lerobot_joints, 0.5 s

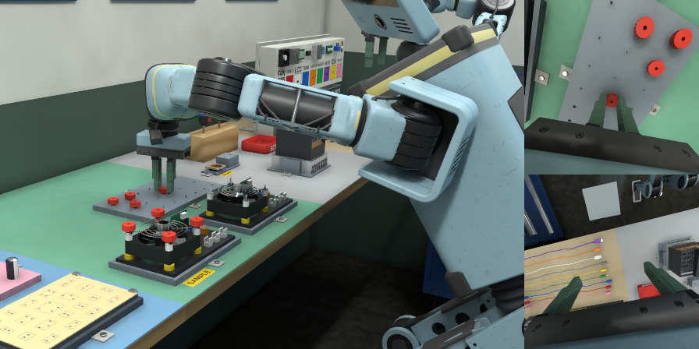R joints 45 126 4 102 128 -96 12, 376 -480 273, 0 0 -100, 0 100 0, 110. L joints 138 29 -114 74 -73 77 143, 628 209 30, 0 0 -100, 98 20 0, 19. Torso joints 297. Base. Camera -185 1335 470, 43 -86 -28, -89 -46 4
{"right_j1.pos": 45.0, "right_j2.pos": 125.8, "right_j3.pos": 3.5, "right_j4.pos": 102.5, "right_j5.pos": 128.0, "right_j6.pos": -96.2, "right_j7.pos": 12.2, "right_grip.pos": 100, "left_j1.pos": 138.3, "left_j2.pos": 28.6, "left_j3.pos": -113.7, "left_j4.pos": 74.2, "left_j5.pos": -73.0, "left_j6.pos": 77.5, "left_j7.pos": 142.5, "left_grip.pos": 18, "t1.pos": 296.7, "forward.pos": 0.0, "left.pos": 0.0, "turn_left.pos": 0.0}

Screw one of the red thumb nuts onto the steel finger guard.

{"right_j1.pos": 45.0, "right_j2.pos": 125.8, "right_j3.pos": 3.5, "right_j4.pos": 102.4, "right_j5.pos": 128.0, "right_j6.pos": -96.2, "right_j7.pos": 12.2, "right_grip.pos": 100, "left_j1.pos": 146.1, "left_j2.pos": 35.1, "left_j3.pos": -112.3, "left_j4.pos": 90.0, "left_j5.pos": -71.9, "left_j6.pos": 80.8, "left_j7.pos": 146.2, "left_grip.pos": 0, "t1.pos": 296.3, "forward.pos": 0.0, "left.pos": 0.0, "turn_left.pos": 0.0}
